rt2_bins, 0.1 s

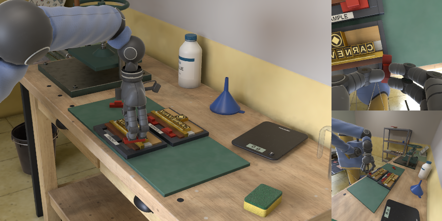R 418 -627 962, -1 -1 -100, -69 -72 1, 6, tips 0 -16 159, 15 13 160, -15 13 161. Base. Camera -680 -1281 1626, 81 41 -42, 45 -89 1

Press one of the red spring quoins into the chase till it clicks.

0 134 140 130 128 128 101 255 128 128 128 128 128 128 128 128 128 128 128 128
